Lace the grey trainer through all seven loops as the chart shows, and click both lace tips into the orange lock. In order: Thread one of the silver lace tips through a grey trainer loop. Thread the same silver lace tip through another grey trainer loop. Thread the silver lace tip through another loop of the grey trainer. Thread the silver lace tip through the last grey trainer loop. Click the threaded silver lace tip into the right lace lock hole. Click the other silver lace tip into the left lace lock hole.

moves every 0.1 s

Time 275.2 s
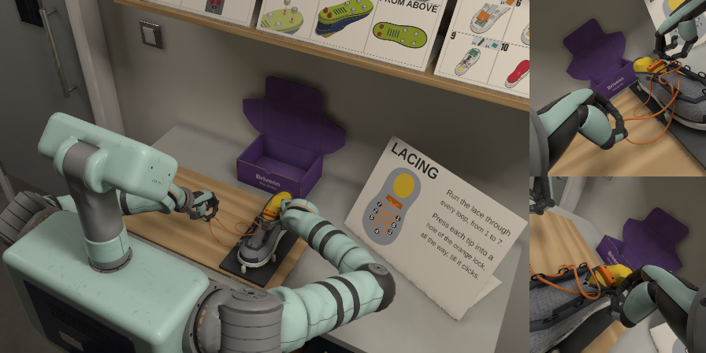C540 R512762504485597520502480598000t515532591i516545592m505537553e552709408 L465760506528596501455514412000t515466591i516457593m505462552e368729478

hold
hold
hold
hold
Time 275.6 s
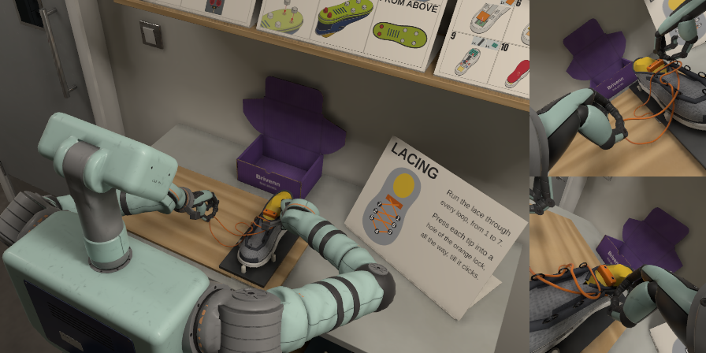C540 R512762504485597520502480598000t515532591i516545592m505537553e552709408 L465760506528596501455514412000t515466591i516457593m505462552e368729478

hold
hold
hold
R501498500501496498500 L501499498
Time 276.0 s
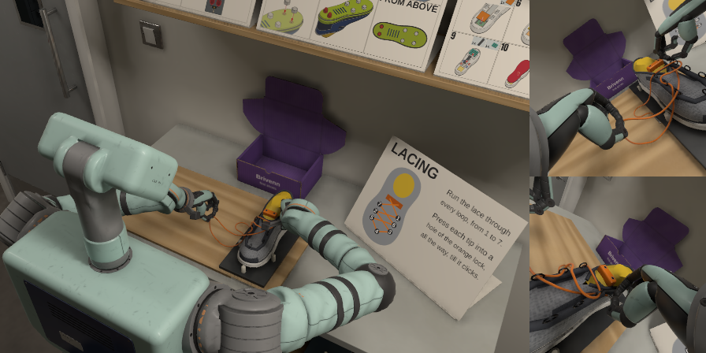C540 R512762504485597520501480598000t515532591i516545592m505537553e552709408 L465760506528596501455514412000t515466591i516457593m505462552e368729478

R502497501503492497500 L502499498
R502496502503490496500t501506497e503487504 L503499498
R502496502503488496500t501507496i501493496e503483506 L504499497
R501495502504488496500t501507497i501493496e502483507 L504500497
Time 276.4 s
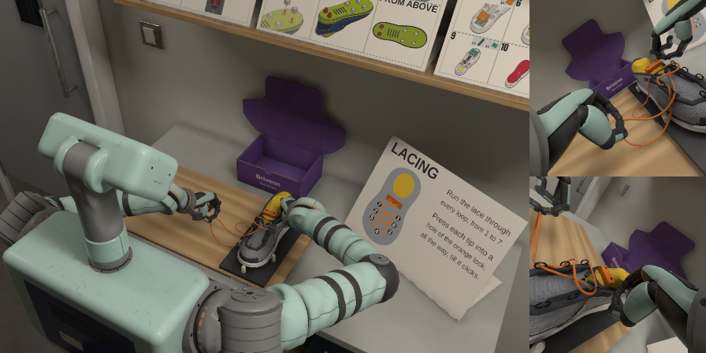C540 R514761506488597522483476596000t515534590i516543591m505537553e553704410 L466760506528596501455514412000t515466591i516457593m505462552e369730478

R501494502504488495500t501508496i502492495e501482508 L503500497
R500493502503488493500t501509495m500501500 L502499497
R500493503502488493500t501510494i501490493 L502498498
R499493504502488493500i502490493
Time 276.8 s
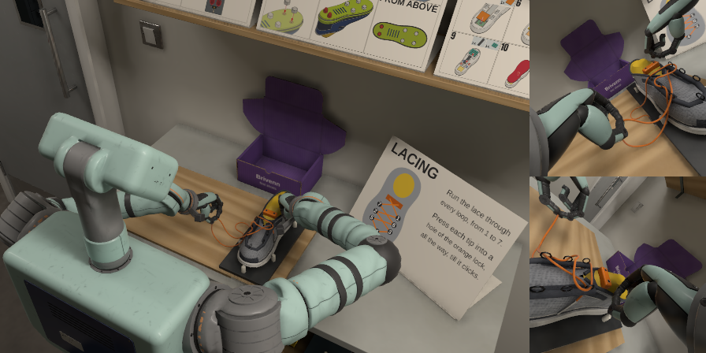C540 R514759508493597525463474589000t514534590i516543591m505538553e553695414 L468760505528596501455514412000t515466591i516457593m505462552e370731478

R499492504502489492500 L500499499
R498493503502491493500t501506497i501494496m500500498
R499494502502493494500t500501500i500499500
Ri500500499m500499501
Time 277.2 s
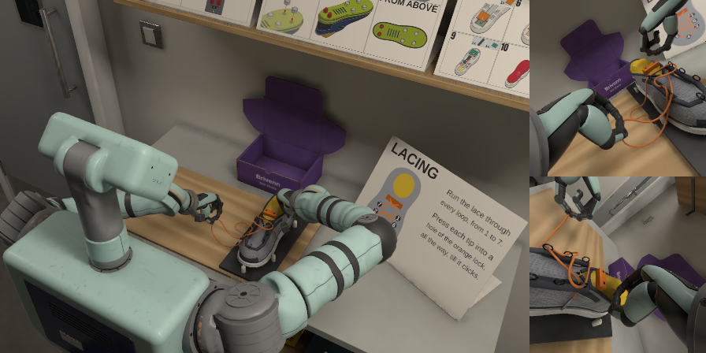C540 R514757510499596528450476583000t514534590i516543592m505538551e551686419 L467760505528596501455514412000t515466591i516457593m505462552e370731478

R499497498500499499500t501500499m500499503 L500498499500500501500
Rm500499504
Rm500500503
Rm500500503
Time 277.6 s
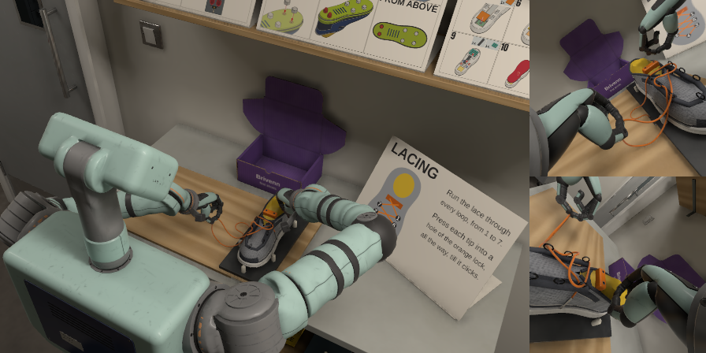C540 R514757510499596528450476583000t515533589i516543591m505537555e551685419 L468760505527596501454514412000t515466591i516457593m505462552e371731478

Rt500501500
hold
hold
hold
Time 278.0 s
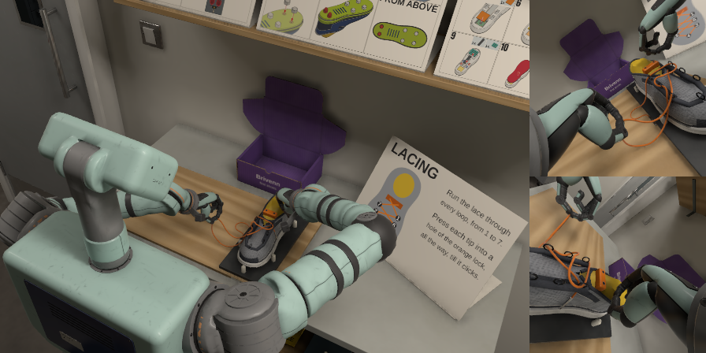C540 R514757510499596528450476583000t514533590i516543591m505537557e551685419 L467760505527596501454514412000t515466591i516457593m505462552e371731478

hold
R499499497
Rt500502500
Ri500498500
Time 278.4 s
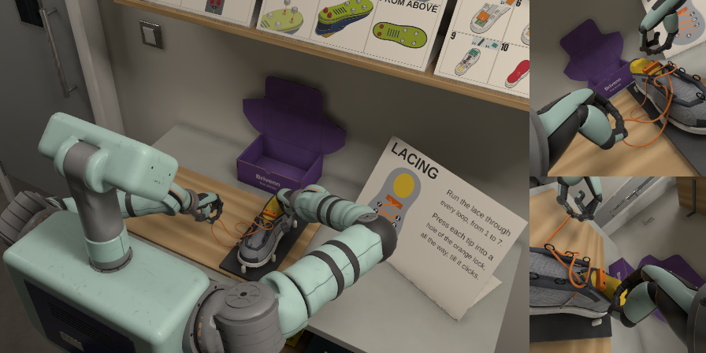C540 R514757509499596528450476583000t514534590i516543591m505537557e551685419 L468760505527596501454514412000t515466591i516457593m505462552e371731478

hold
hold
R500499496499504506500
R501500494497508513500t500500499i500501499m500500501e504504494
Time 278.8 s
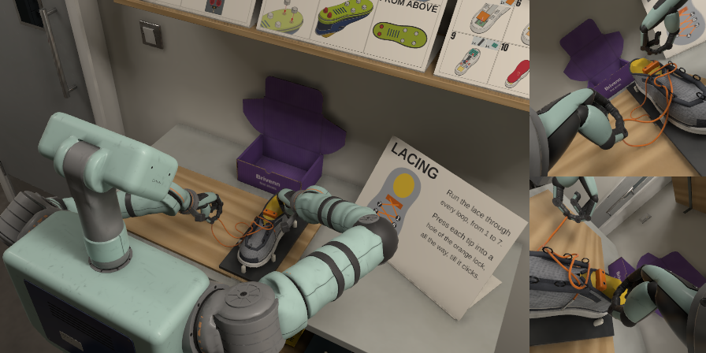C540 R514757509494596526455474585000t514534590i516543592m505537557e552686418 L467760505527596501454514412000t515466591i516457593m505462552e371731478

R502501492496511518500t501496500i500505500m500499503e507513489
R503502491495513520500t500494500i499508500m500500504e509522484
R503504490495513521500m500500504
R503504490495514522500m500500502
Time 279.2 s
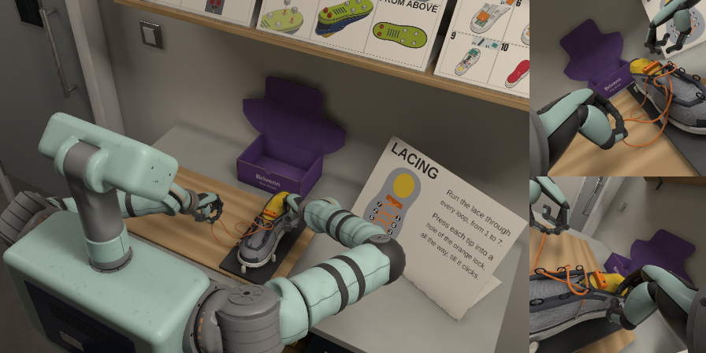C540 R515759505469593522481472594003t514528590i515551592m505537561e555693412 L468760505527596501454514412000t515466591i516457593m505462552e371731478

R502505489495514522500m500500502
R500507488495514522500
R499508487495515523500 L499499499
R498510487495515523500
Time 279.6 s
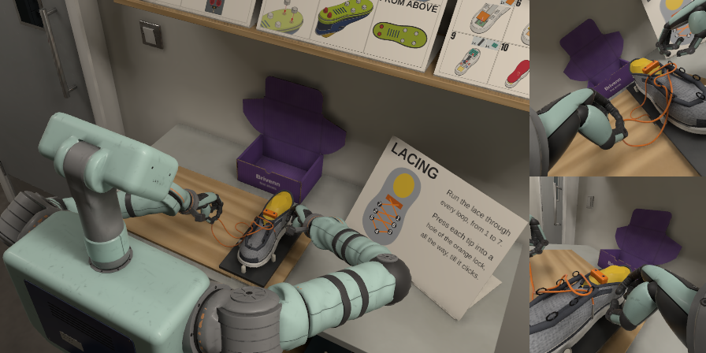C540 R515762501444579524512479597004t514528590i515551592m505537563e558699406 L467760505527596501454514412000t515466591i516457593m505462552e371731478

R498510488495514522500
R498509489496513521500
R496508491496512519500
R495508494496511517500
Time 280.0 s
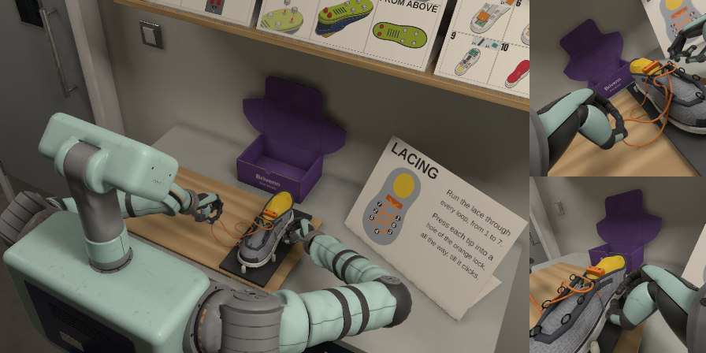C540 R514766497428561532536494593004t514528590i515551592m505537563e558708400 L468760505527596501454514412000t515466591i516457593m505462552e371731478

R495508495496510516500
R495507496497510515500
R495505497498508512500
R496504497498506509500
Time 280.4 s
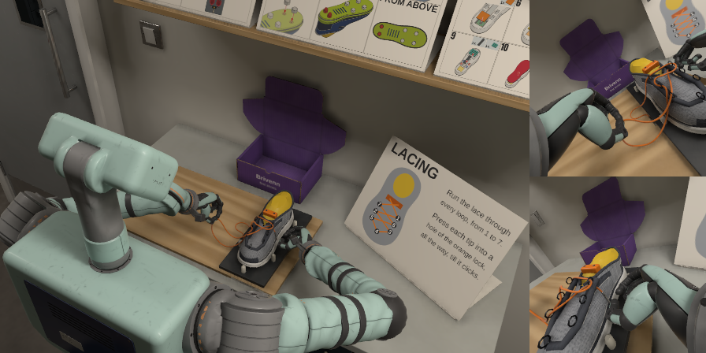C540 R512769496421548539547506588004t514528590i515551592m505537563e556714397 L467760505527596501454514412000t515466591i516457593m505462552e371731478

R498501498499504505500
hold
hold
hold
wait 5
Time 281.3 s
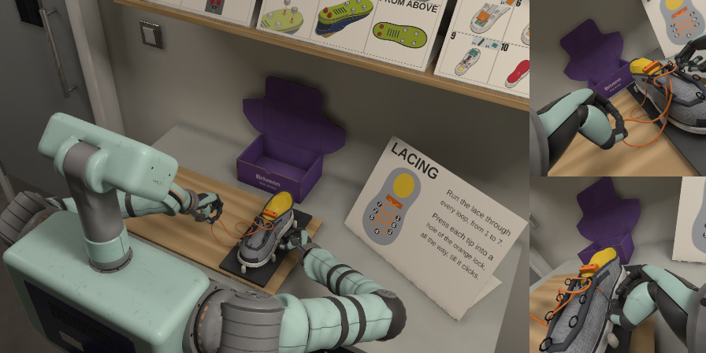C540 R511770496421545541550509586004t514528590i515551592m505537563e556714397 L467760505527596501454514412000t515466591i516457593m505462552e371731478

R497498502501499500500
R495499505502499499500
R493500505502499499500
R493500505502499499500
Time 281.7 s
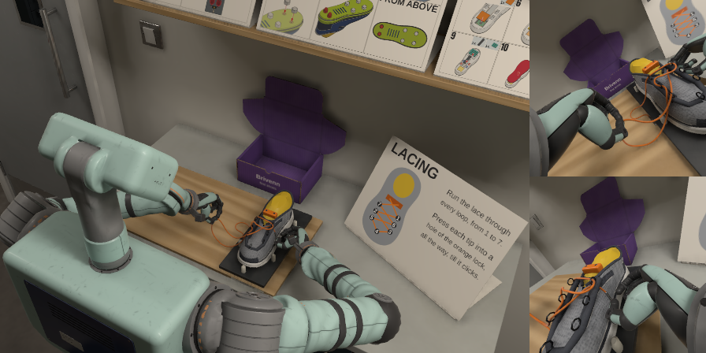C540 R510770498420545540548507587004t514528590i515551592m505537563e554717397 L467760505527596501454514412000t515466591i516457593m505462552e371731478

R494500504
R495500502
R496500501
R496500501
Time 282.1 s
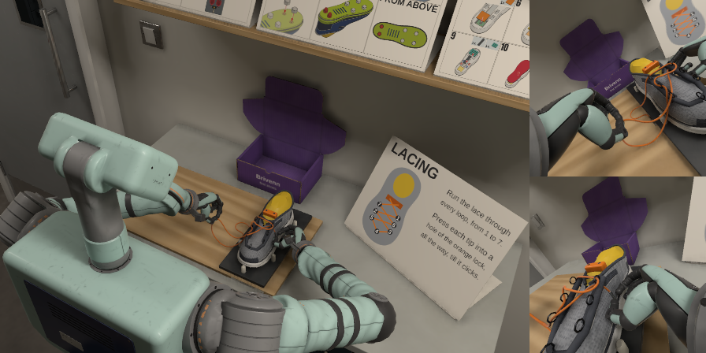C540 R508771499421545541548505588004t514528590i515551592m505537563e552719399 L467760505527596501454514412000t515466591i516457593m505462552e371731478

R496500500
hold
hold
R497499500
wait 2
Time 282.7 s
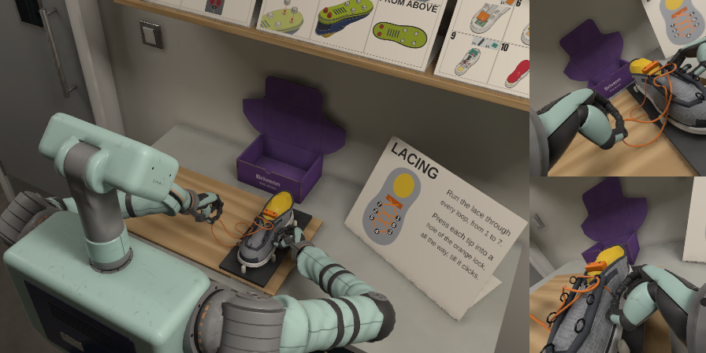C540 R507771500421545541548505587004t514528590i515551591m505537563e552719399 L468760505527596501454514412000t515466591i516457593m505462552e371731478

Ri500501501
hold
Ri500501502
hold
Rt501502500i500499501
Rt500505500i500496500
hold
Ri500496500
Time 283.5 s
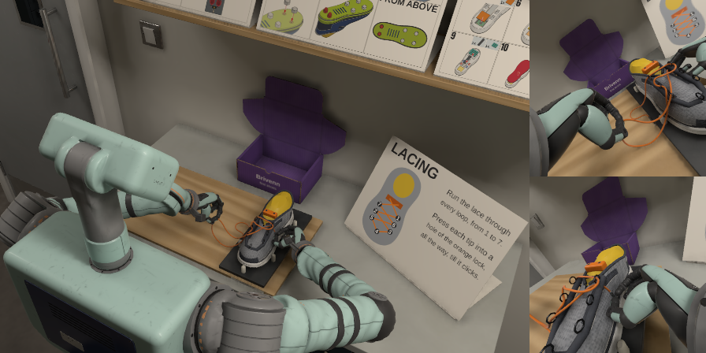C540 R507771500421545541548505587000t514530590i515549591m505537563e552719399 L468760505527596501454514412000t515466591i516457593m505462552e371731478

Rt500503501i500497501
Ri500497501
Rt500503500i500497500
Rt500500499i500500499
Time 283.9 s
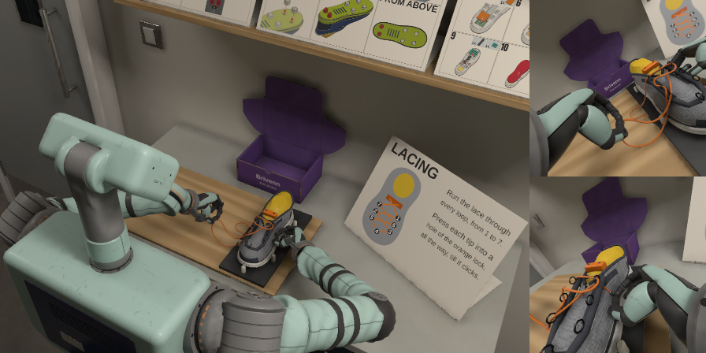C540 R507771500421545541548505587000t514533591i516546592m506537563e552719399 L468760505527596501454514412000t515466591i516457593m505462552e371731478

Rt501502497i501498498m500500499
Rt501505496i501495497m500500497
Ri501494498
Rm500500497
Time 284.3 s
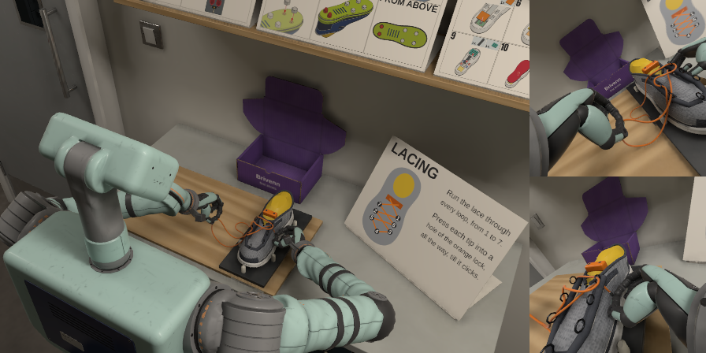C540 R507771500421545541548505587000t514533590i516546591m506537560e552719399 L468760505527596501454514412000t515466591i516457593m505462552e371731478

Rt501506497m500500497
hold
Rm500500497
hold
hold
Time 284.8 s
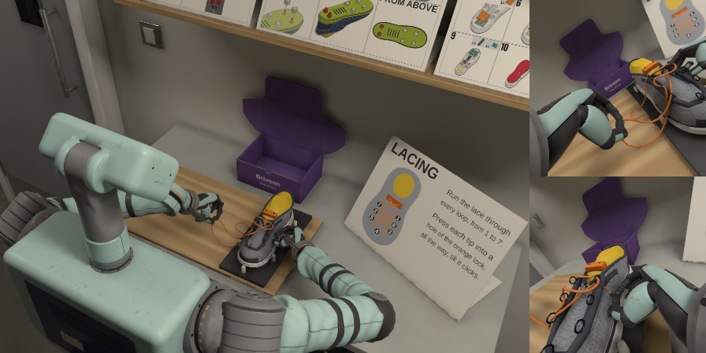C540 R507771500421545541548505588000t514533590i516545591m506537556e552719399 L468760505527596501454514412000t515466591i516457593m505462552e371731478

R498498498m500500498
R499497498
R500497498
R501497497t501504498i501497498m500501498
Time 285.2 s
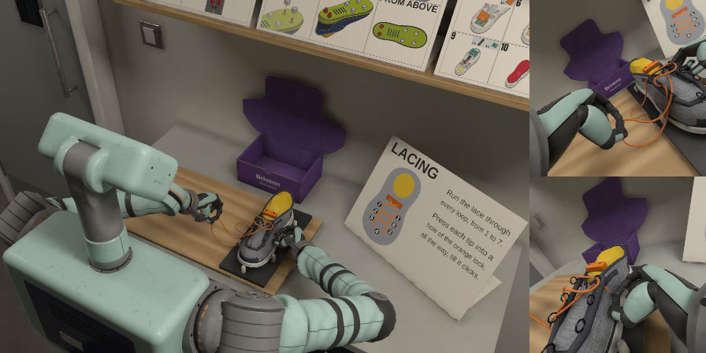C540 R507771499421545541548505588000t514533590i516545591m506537554e552719399 L467760505527596501454514412000t515466591i516457593m505462552e371731478

Rt501503499i500498499m500501499
R500498499m500500501
Rt500502499i500498499
Rt500503499
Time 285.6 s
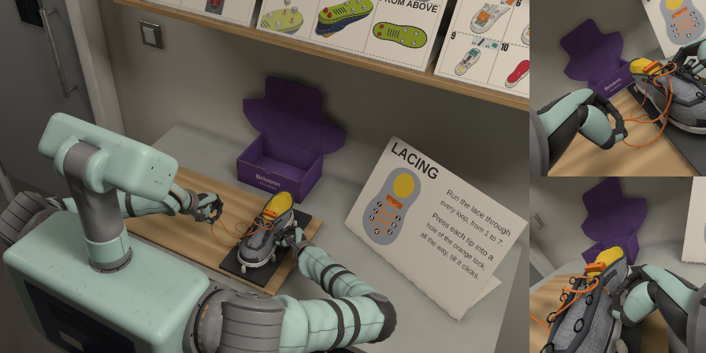C540 R508771499421545541548505588000t515535590i516544591m506537555e553719399 L467760505527596501454514412000t515466591i516457593m505462552e371731478

Rt501504498i501497498m500500499
Rt501504498i501496498m500501499
Rt501505498i501495498m500501499
Rt500503499i500497499m500501498
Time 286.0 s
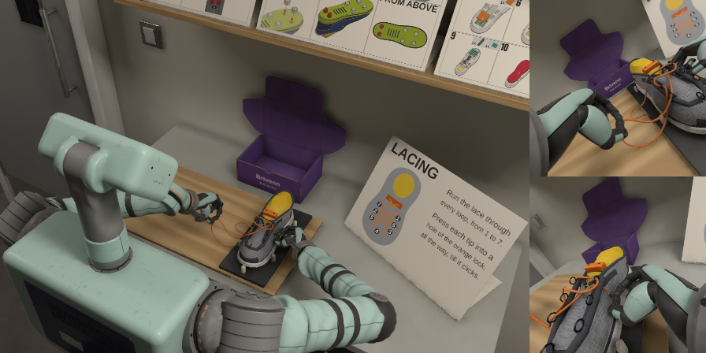C540 R508771499421545541548505588000t515535590i516544591m506538554e553719398 L467760505527596501454514412000t515466591i516457593m505462552e371731478

Rt500501500i500499500m499500500
Rm500499502
Rt500501499m500499503
Rm500499503
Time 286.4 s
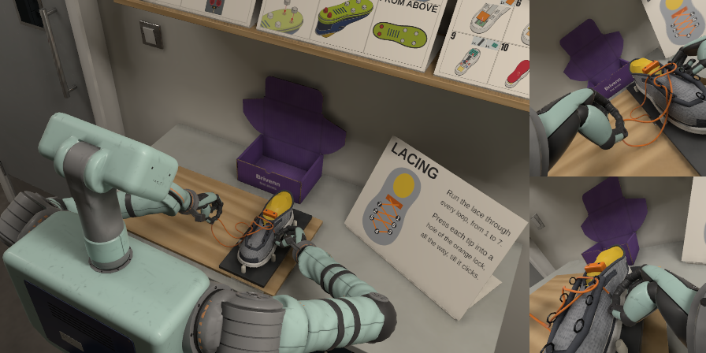C540 R508771499421545541548505588000t515535590i516544591m505537555e553719398 L467760505527596501454514412000t515466591i516457593m505462552e371731478

hold
hold
Rm500500501
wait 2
Rt501500500i500500499m500500501
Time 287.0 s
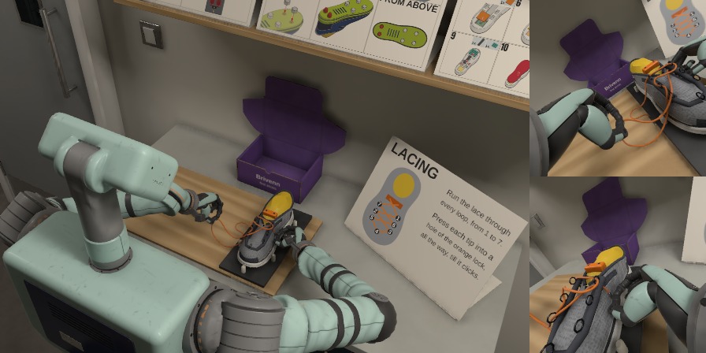C540 R508771499421545541548505588000t514534590i516544591m505537557e553719398 L467760505527596501454514412000t515466591i516457593m505462552e371731478

Rt500497500i499504500m500500503
Rt500494500i499506500m500500505
Ri499506500m500500502
Rm500500502
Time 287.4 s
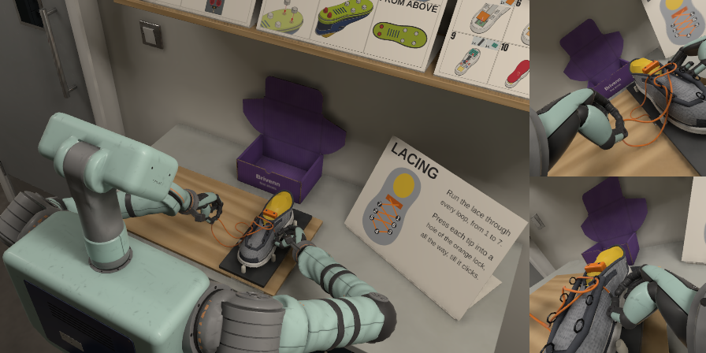C540 R508771499421545541548505588000t515530590i515549591m505536561e553719398 L467760505527596501454514412000t515466591i516457593m505462552e371731478

hold
Rm500500502
Rm500500501
R499497498499499499500
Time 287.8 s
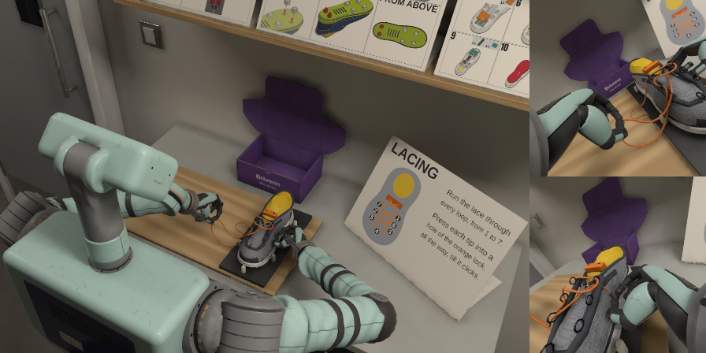C540 R508771499421545541548505588003t514528590i515551591m505536562e553719398 L467760505527596501454514412000t515466591i516457593m505462552e371731478

hold
R499496498499499500500
R498496498498499500500
R497497498499499499500
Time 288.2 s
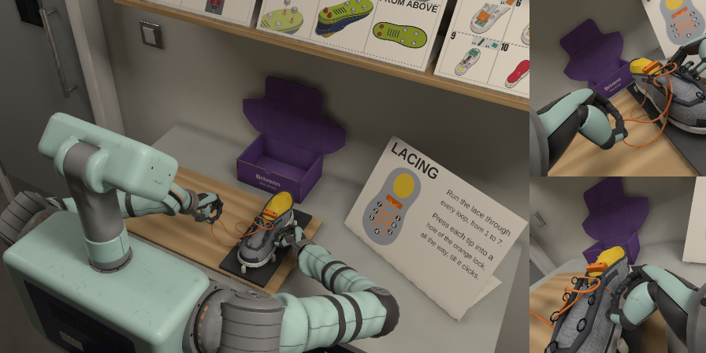C540 R508770499420546538547507588003t514528590i515551591m505536562e554715400 L467760505527596501454514412000t515466591i516457593m505462552e371731478

R496499500
R496500500
R497500500
Ri500500501
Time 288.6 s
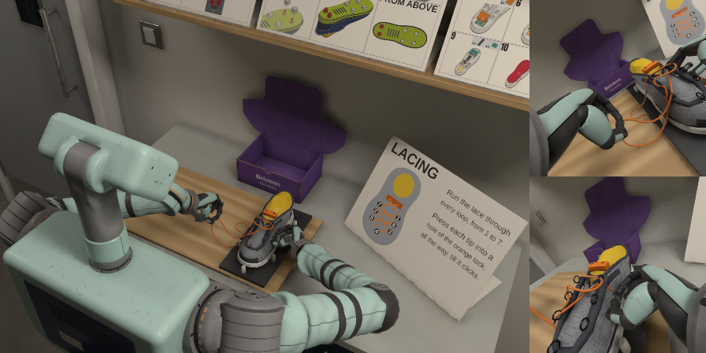C540 R507770499420547538546507588003t514528590i515551591m505536562e554715401 L468760505527596501454514412000t515466591i516457593m505462552e371731478

hold
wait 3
Rt500504500i500496501
hold
Rt500504500i500496500
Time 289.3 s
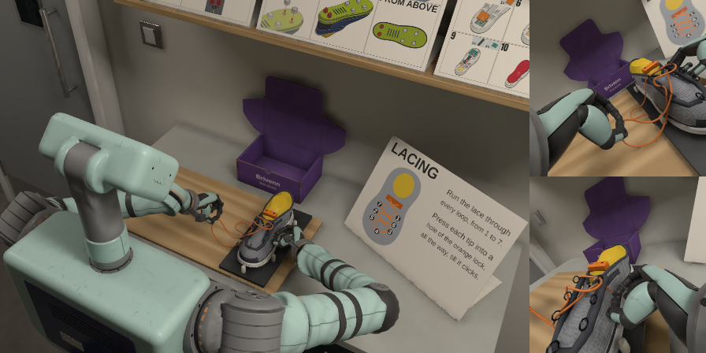C540 R507770499420547538546507588000t514531590i515548592m505536562e554715401 L468760505527596501454514412000t515466591i516457593m505462552e371731478

Rt500503500i500495500
Rt500503500
Rt500501500i500498500
Rt501502498i501498498
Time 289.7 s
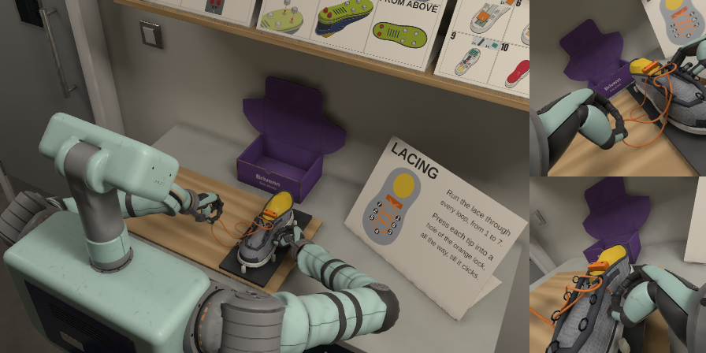C540 R507770499420547538546507588000t514533591i516545592m505536562e554715401 L468760505527596501454514412000t515466591i516457593m505462552e371731478

Rt501505496i501494496m500500498
Rt502508495i502492495m500500497
hold
Rt501509496m500500497
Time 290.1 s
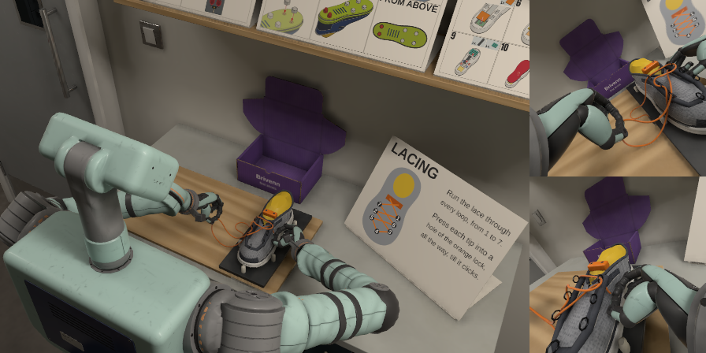C540 R507771499420547538546507588000t515532590i518545591m505536560e554715401 L468760505527596501454514412000t515466591i516457593m505462552e371731478

Rm500500497
Rt501509495
Rm500500497
hold
hold
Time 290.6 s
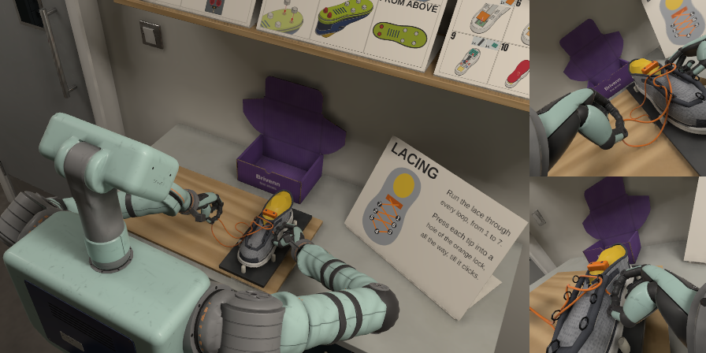C540 R507771499420547538546507588000t515533590i520544591m505536556e554715401 L468760505527596501454514412000t515466591i516457593m505462552e371731478

R498497499i497493496m500500498
R499496499
R500496499
R501497498t502506496i496496497m500501499
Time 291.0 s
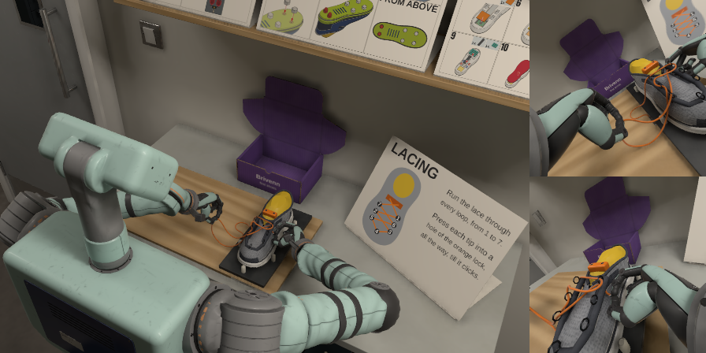C540 R507770499420547538546507588000t515533591i521543591m505536554e554714401 L467760505527596501454514412000t515466591i516457593m505462552e371731478

R501497498t502504497i495498498
hold
Ri499497499
Ri500498500
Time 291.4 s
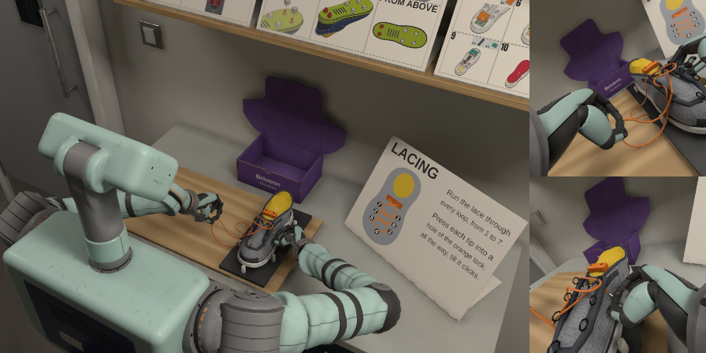C540 R507770499420547538546507588000t516532590i516545591m505537553e554714401 L467760505527596501454514412000t515466591i516457593m505462552e371731478

hold
hold
R499498501500497499500
R500497502500495498500
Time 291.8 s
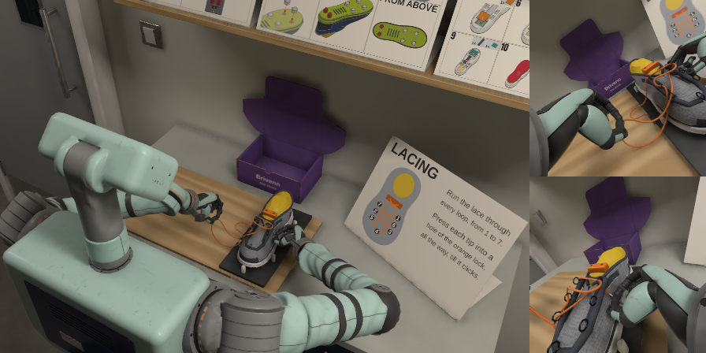C540 R507770499420547537545507589000t516532590i516545592m505537553e554716400 L467760505527596501454514412000t515466591i516457593m505462552e371731478

R502497502500493497500e492516495
R502496502500492496500i501497498e492514498
R501495503500492495500
R502496503500493494500
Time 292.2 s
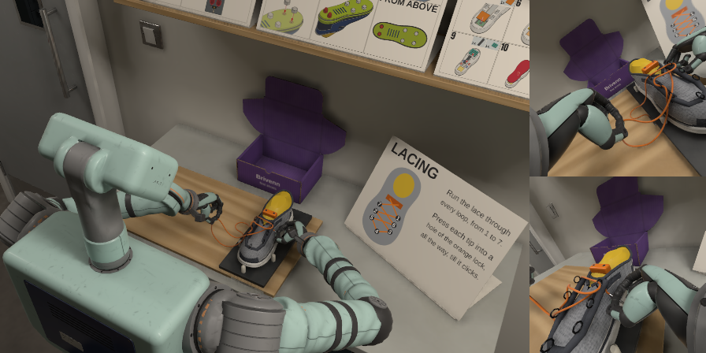C540 R508769500419552527534505594000t516533590i516545592m505537553e551721399 L467760505527596501454514412000t515466591i516457593m505462552e371731478

R501495503501493492500
R502494503502493490500
R501494503502494489500
R501494502502496489500
